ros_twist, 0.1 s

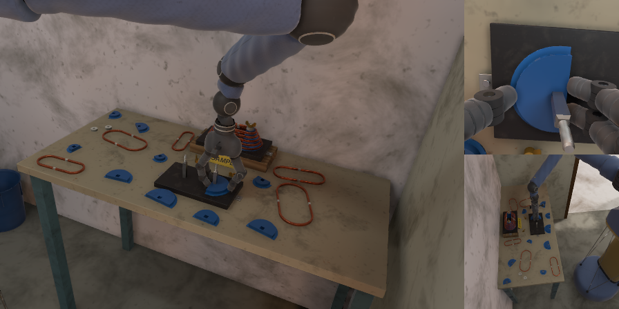R 512 -658 40, 0 0 -100, 31 95 0, 50, tips 0 -37 176, 15 35 177, -15 35 177. Base. Camera -435 -689 702, 86 0 -51, 5 -99 9

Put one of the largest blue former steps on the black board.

twist: {linear: {x: 0.001, y: 0.001, z: 0.015}, angular: {x: 0.00, y: 0.00, z: 0.00}}
gripper: {position: 0.052}
thumb: {thumb_x: 0.000, thumb_y: -0.020, thumb_z: 0.000}
index: {index_x: 0.000, index_y: 0.020, index_z: 0.000}
middle: {middle_x: 0.000, middle_y: 0.016, middle_z: -0.005}
cmd_vel: {linear: {x: 0.000, y: 0.000}, angular: {z: 0.00}}
